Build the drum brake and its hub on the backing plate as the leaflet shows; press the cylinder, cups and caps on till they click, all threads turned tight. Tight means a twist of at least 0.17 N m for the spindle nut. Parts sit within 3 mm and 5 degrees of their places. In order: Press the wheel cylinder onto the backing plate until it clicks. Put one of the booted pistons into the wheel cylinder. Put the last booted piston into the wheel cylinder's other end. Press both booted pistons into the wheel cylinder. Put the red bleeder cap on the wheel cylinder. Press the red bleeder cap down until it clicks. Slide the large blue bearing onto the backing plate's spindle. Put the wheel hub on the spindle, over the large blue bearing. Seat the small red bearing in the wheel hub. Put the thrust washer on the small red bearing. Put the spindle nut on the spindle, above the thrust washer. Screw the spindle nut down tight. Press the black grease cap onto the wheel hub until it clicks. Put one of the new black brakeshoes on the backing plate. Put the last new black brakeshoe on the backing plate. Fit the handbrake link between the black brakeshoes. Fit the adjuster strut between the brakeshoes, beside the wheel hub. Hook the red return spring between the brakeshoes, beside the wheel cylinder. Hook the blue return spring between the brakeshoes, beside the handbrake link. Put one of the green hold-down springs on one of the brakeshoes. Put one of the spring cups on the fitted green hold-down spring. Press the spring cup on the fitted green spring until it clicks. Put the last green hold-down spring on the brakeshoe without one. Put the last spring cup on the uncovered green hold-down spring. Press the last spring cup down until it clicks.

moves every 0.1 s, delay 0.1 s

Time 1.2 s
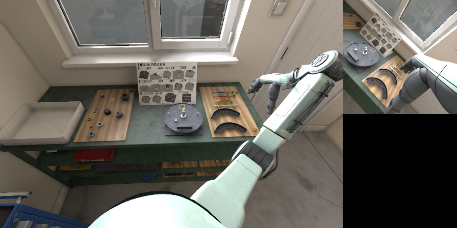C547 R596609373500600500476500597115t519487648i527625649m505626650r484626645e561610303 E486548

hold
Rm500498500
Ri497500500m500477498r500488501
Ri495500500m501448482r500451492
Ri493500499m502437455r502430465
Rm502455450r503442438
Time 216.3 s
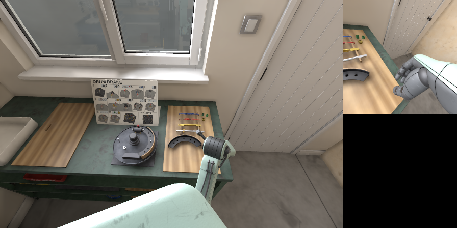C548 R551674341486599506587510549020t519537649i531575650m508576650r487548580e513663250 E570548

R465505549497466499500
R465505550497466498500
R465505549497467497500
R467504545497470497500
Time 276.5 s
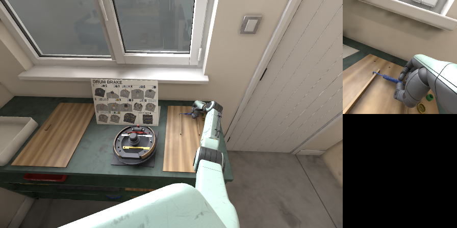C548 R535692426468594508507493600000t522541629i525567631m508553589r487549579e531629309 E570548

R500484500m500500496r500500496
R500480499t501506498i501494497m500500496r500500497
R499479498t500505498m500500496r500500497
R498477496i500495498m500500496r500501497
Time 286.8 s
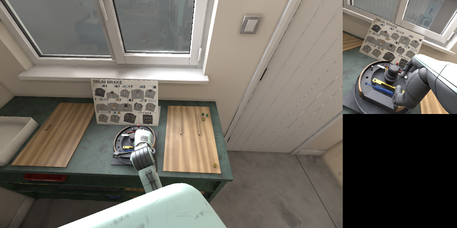C547 R455668352472594519509483598013t522533629i523579631m508552588r487548579e504664245 E570548

R547508535497504496500
R548509535497504496500
R547509535498504496500
R547509535498505496500
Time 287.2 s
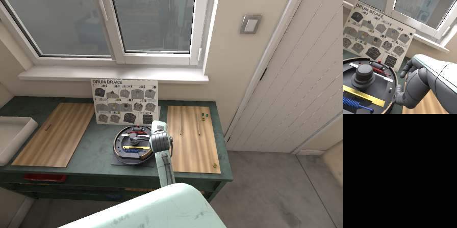C548 R475670367478596516513487598013t522534628i523579631m508553589r487549580e504663255 E570548

R548509535498505496500
R548509535497504496500
R547509535497504495500
R547509536498505495500
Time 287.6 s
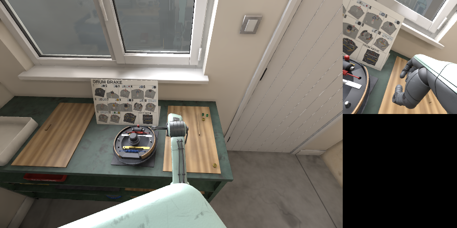C548 R497674382484598513519491598013t522534628i523579631m508553589r487549580e507659267 E570548

R547509536498505496500
R548509535497505496500
R548509535497505496500
R547509536498504496500
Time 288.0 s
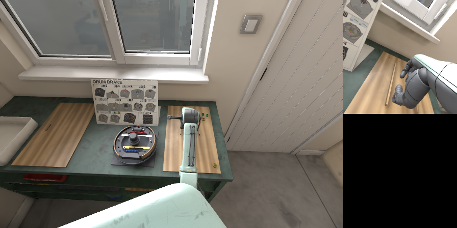C548 R518678398490599508525495597012t522534628i523579631m508553589r487549580e513653282 E570548

R546509535498504496500
R544509533498504496500
R541508531498504496500
R538507529498504496500
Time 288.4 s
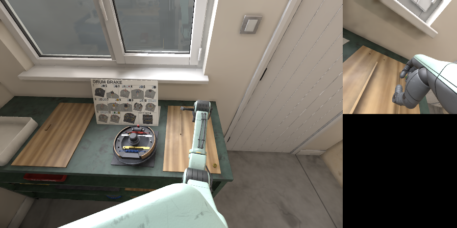C548 R539683412495600504530498595012t522534628i523579631m508553589r487549580e521642297 E570548

R533506526498503497500
R525505520499502498500
R518503514500502498500
R509502507
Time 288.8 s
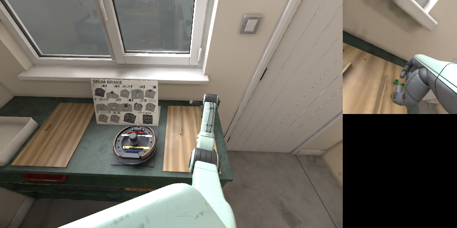C548 R554685423498600500534501594012t522534628i523579631m508553589r487549580e527629310 E570548

R501500503
hold
hold
hold
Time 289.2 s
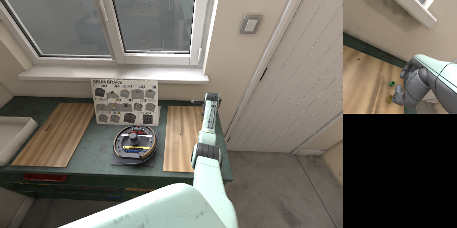C548 R556686425500600500535500594012t522534628i523579631m508553589r487549580e529626312 E570548

R499501500
R497507501
R495513502
R496515502
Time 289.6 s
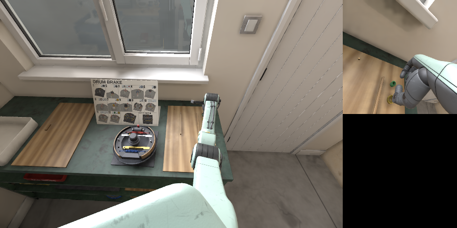C548 R556687425500600500535500594012t522534628i523579631m508553589r487549580e528626312 E570548

R497514502
R498512501
R500509500
R500506499
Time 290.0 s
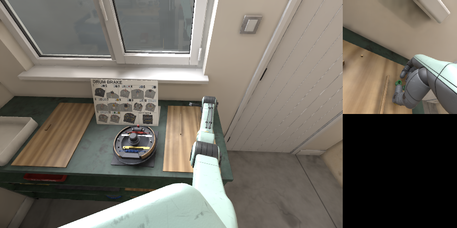C548 R554693426500600500535500594012t522534628i523579631m508553589r487549580e528625313 E570548

hold
hold
hold
Rt500501500i500496500
Rt500503500i500495500
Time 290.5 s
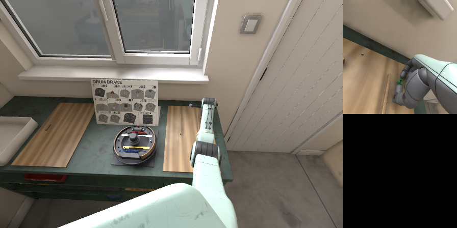C548 R554695426500600500535500594012t522534628i523579631m508553589r487549580e528625313 E570548

Ri500495500
Rt500503500i501495500
Rt500503500i501495500
Ri501495500
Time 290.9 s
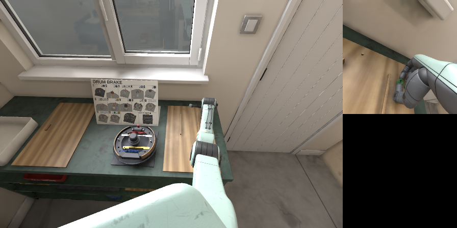C548 R554695426500600500535500594006t522537628i524572631m508553589r487549580e528625313 E570548

Rt500500501i500498500
Rt500500499i500498498m500500499r500500499
Rt500503498i500497497m500500496r500500496
Rt501503498
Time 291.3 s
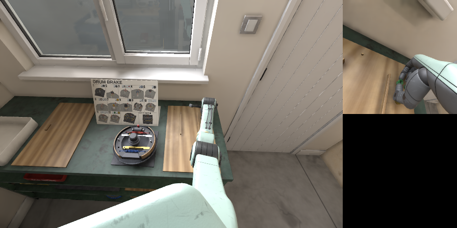C548 R554695426500600500535500594004t522538629i524570630m508553589r487549579e528625313 E570548

Rt501505498i501496499m500500496r500500496
Rt501504499m500500496r500500497
Rm500500496r500500497
Rt500504499i500496499m500500496r500501497
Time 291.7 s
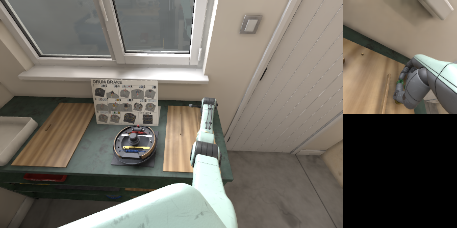C548 R554695426500600500535500594003t522539628i525569630m508553583r487549574e528625313 E570548

Rm500500496r500501497
R500495500t501505499r500501497
R500486500m500500497r500501497
R498479498
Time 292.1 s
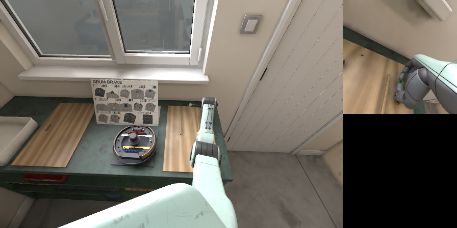C548 R554693426500600500535500594003t522539628i524569631m508553579r487550570e528625313 E570548

R494474495m500501497r500501498
R486475490500499499500
R476481483500498499500
R468486477499497499500
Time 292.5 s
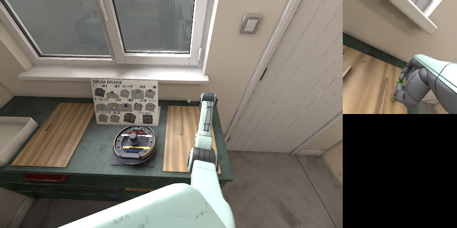C548 R550683423501600501534499594003t522539629i524569631m508554575r487551568e525630310 E570548

R461488472499496499500
R456490468499496499500
R453492465499496499500
R450491464499495499500
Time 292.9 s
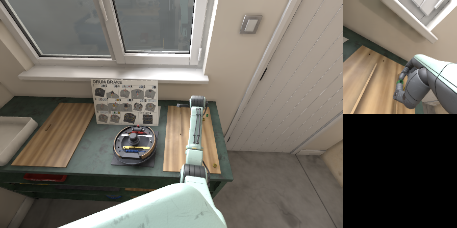C548 R533678410503600501529498596003t522539629i524569631m508554575r487551568e517642299 E570548

R448490463499495498500
R448490463499495498500
R448491463499495499500
R448490463499495499500
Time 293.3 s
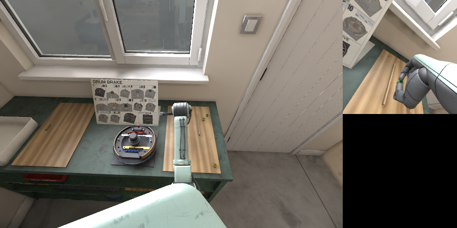C548 R510673394506600502522497597003t522539629i524569631m508554575r487551568e508651286 E570548

R449490463499495499500
R448491463499495499500
R448491463499495499500
R448490463499496499500
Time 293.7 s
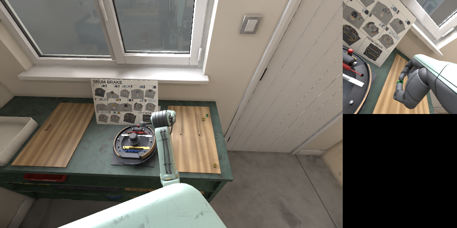C548 R488669378508600503515496599003t522539629i524569631m508554575r487551568e500656275 E570548

R453496466499496499500
R460506470499496499500
R474516480499497499500
R489521491
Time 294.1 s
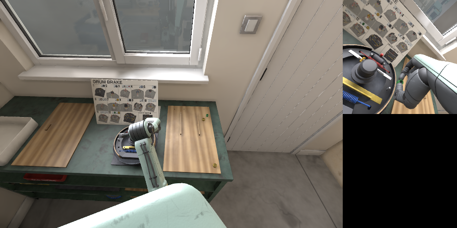C548 R470669364510599503510496599003t522539629i524569631m508554575r487551568e495659267 E570548

R498517497
hold
hold
hold
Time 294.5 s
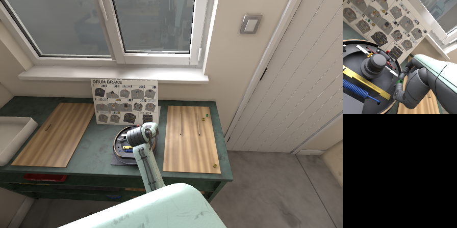C548 R468674363510599502509497600003t522539629i524569631m508554575r487551568e495660262 E570548

R500502500501500500500
R500505500502500500500
R500507500502500500500
R500509500
R500510500
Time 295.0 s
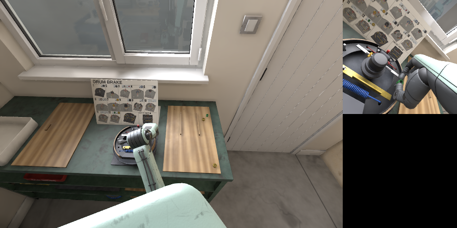C548 R468676363510599504509495599003t522539629i524569631m508554575r487551568e496660261 E570548

R500509500
R500505500
hold
hold
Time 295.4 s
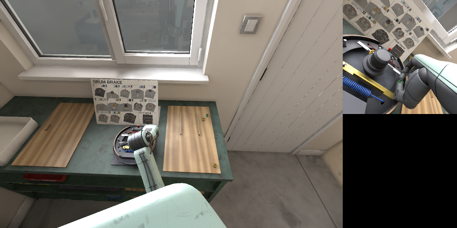C548 R468680363510599505509494599003t522539629i524569631m508554575r487551568e497661259 E570548

Rt500503498
Rt500501500i500499500
Rt500499500i500501500
hold
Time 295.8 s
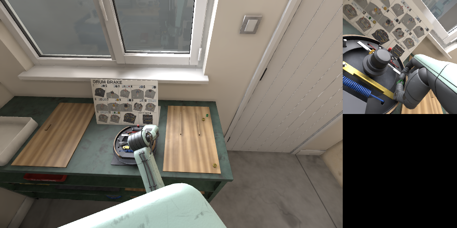C548 R468680363510599505509494599003t522539628i524569631m508554575r487551568e497661259 E570548

Rt500499500i500501500
Rt500499500i500501500
Rt501498500i500502500
hold
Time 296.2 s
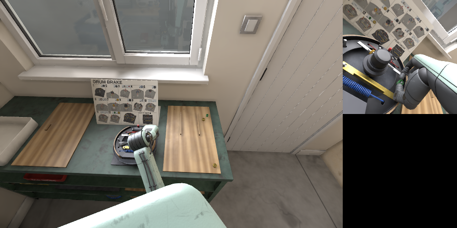C548 R468680363510599505509494599006t522537629i524571631m508554575r487551568e497661259 E570548

Rt501500500i499503500m500499504r500499503
Rt500501500m500499506r500498505
Ri500501499m500499507r500499506
Rt499502500m500500507r500499506
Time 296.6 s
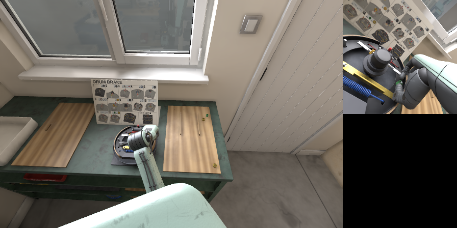C548 R468680363510599505509494599007t523537629i524574631m508553579r487550570e497661259 E570548

Rm500500507r500499506
R500499500t500499500i500503500m500499504
R500491500t500495500i499506500m500500503r500500503
R500481499t500493500i499507500m500500502
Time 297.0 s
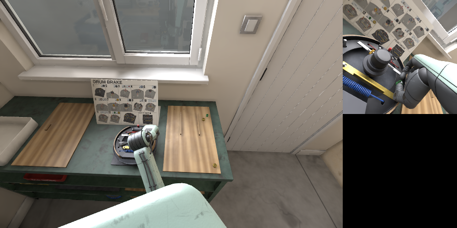C548 R468680363510599505509494599006t522538629i524574630m508552587r487548578e497661259 E570548

R503474499r500500501
R510474497
R526484491499502501500
R543496486499504501500
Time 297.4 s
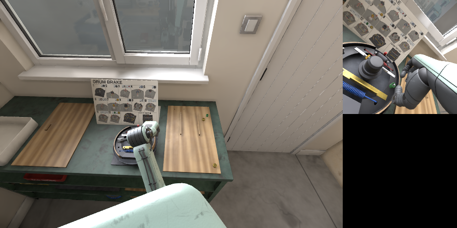C548 R470670362510599505509494599016t522531629i523581630m508552589r487549579e496660262 E570548

R553506483499505501500
R557511482499505502500
R557514481499505502500
R557514481499505501500
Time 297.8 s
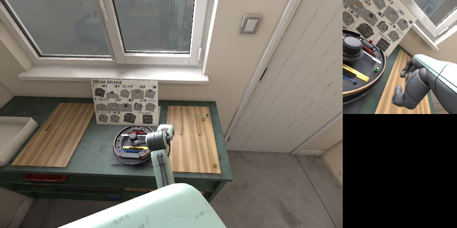C548 R491671355507600503516496599016t522531629i523581630m508552589r487548579e504663254 E570548

R557513481499505501500
R557513481499505501500
R557514481500505501500
R555513482500505501500
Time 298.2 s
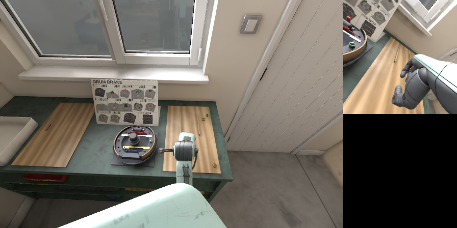C548 R516677347504600501523498597016t522531629i523581630m508552589r487548579e508664242 E570548

R554513482499505501500
R554513482499505501500
R552513484499505500500
R548511485499504500500
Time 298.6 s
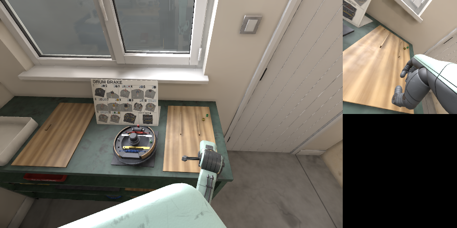C548 R540683338501600501530499595016t522531629i523581630m508552589r487548579e509665236 E570548

R539509488500503500500
R528506491500503500500
R515503495
hold
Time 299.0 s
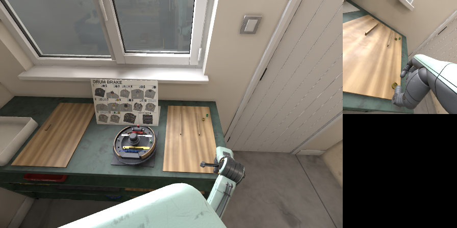C548 R558687333499600500535500594016t522531629i523581630m508552589r487548579e509665237 E570548

hold
hold
R498507501
R495514502
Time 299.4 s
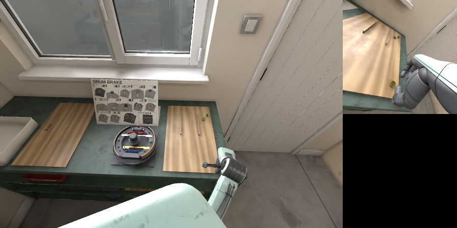C548 R559687332500600500535500594016t522531629i523581630m508552589r487548579e509665237 E570548

R495516502
R496515501
R498512500
R499510500
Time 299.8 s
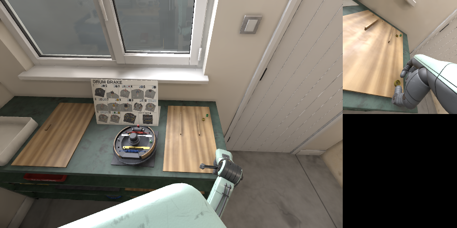C548 R557693333500600500535500594016t522531629i523581630m508552589r487548579e508665234 E570548

R500505500
hold
hold
Rt500503500i500497500
Rt500505500i500495500
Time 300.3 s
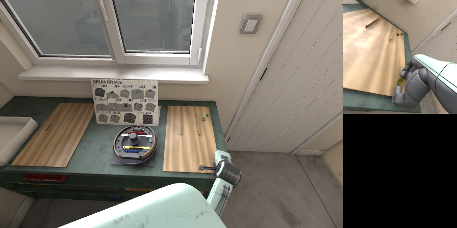C548 R557696333500600500535500594016t522531629i523581630m508552589r487548579e507665234 E570548

hold
Ri500496501
Ri500496501
Rt500502500i501495501
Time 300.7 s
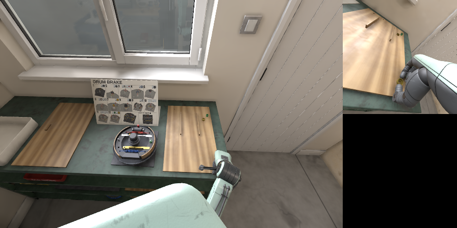C548 R557696333500600500535500594009t522536629i523576630m508552589r487548579e507665234 E570548

R500501500t500502500i501495500
Rt500499500i500499500
Rt500501499i500498499m500500499r500500499
Rt500503498i500498498m500500496r500500496
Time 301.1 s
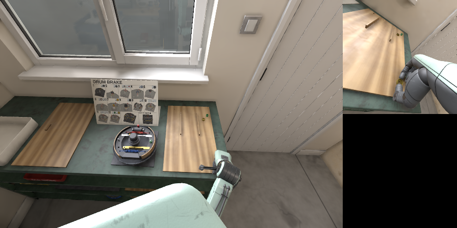C548 R557696333500600500535500594007t522536629i524573631m508552589r487548579e507665234 E570548

Rt501504498i501496498
Rm500500496r500500496
Rm500500496r500500497
Ri500497499m500500496r500500497
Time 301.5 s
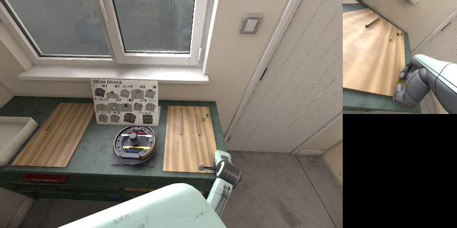C548 R557696333500600500535500594006t522537628i524572630m508552585r487549575e507665234 E570548

Rm500500496r500501497
R500495500
R500487500m500501497r500501498
R498479501
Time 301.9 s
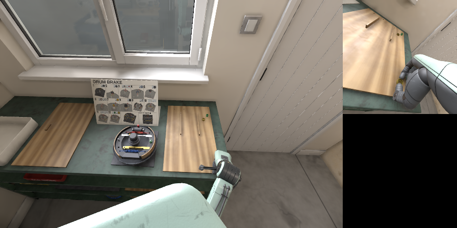C548 R557695333500600500535500594006t523537628i524572630m508552580r487549571e507665234 E570548

R493474502500499500500r500501498
R481474506500496500500
R465478512499493500500
R452482517499491500500
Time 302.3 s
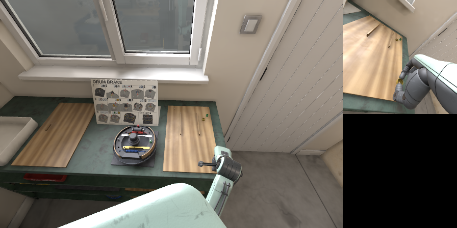C548 R553685334500600500533500594006t523537628i524572630m508553578r487551569e509665236 E570548

R444486519499490501500
R441488519499489501500
R441488519499489501500
R441487520500489501500
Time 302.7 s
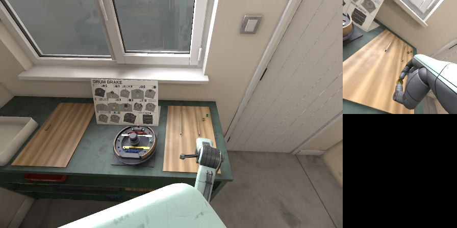C548 R530678342501600499519501598006t523537628i524572630m508553578r487551569e510664241 E570548

R440488520500489501500
R440489520499489501500
R440488520499489501500
R440487520499489501500
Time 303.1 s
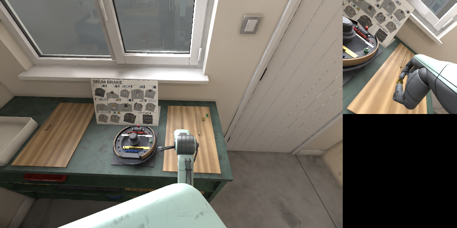C548 R504673351502600498503502600006t523537628i524572630m508553578r487551569e508663251 E570548

R440488520500489501500
R444493519500489501500
R451502517500491501500
R465512512500493501500
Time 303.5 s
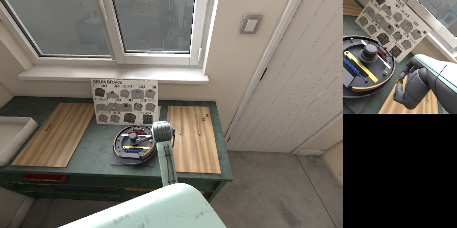C548 R478668359502600497486503599006t523537628i524572630m508553578r487551569e502660264 E570548

R483520506
R495518502
R500510500
hold
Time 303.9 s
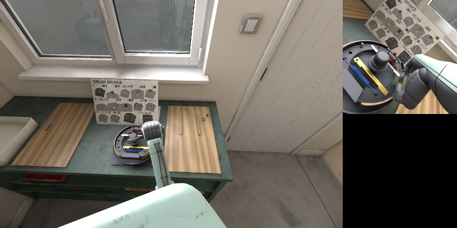C548 R469675362502600497480504598006t523537628i524572630m508553578r487551569e499660265 E570548

hold
hold
R500501500
R500503500501500501500
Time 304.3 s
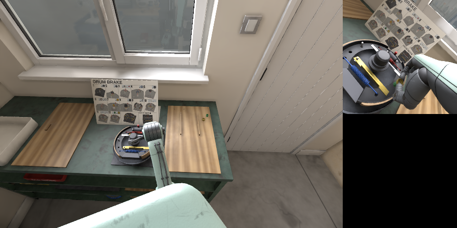C548 R469675362502600497480503598006t523537628i524572630m508553578r487551569e500660264 E570548

R500504500
R500504500502500501500
hold
hold
